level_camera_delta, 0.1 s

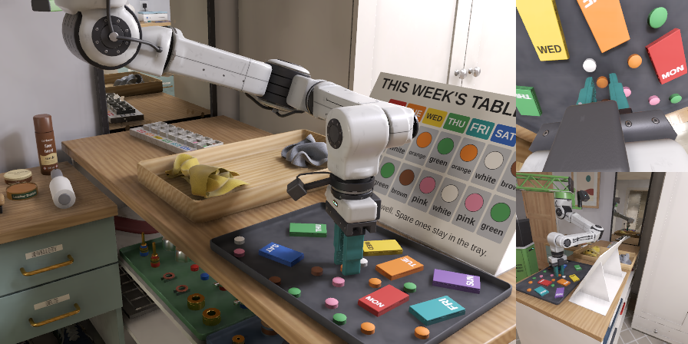R 147 443 783, 0 100 0, 23 0 -97, 26. Base. Camera 464, 0 34 94, 100 0 0

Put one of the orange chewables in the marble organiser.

R500502500500500500499 B500500500
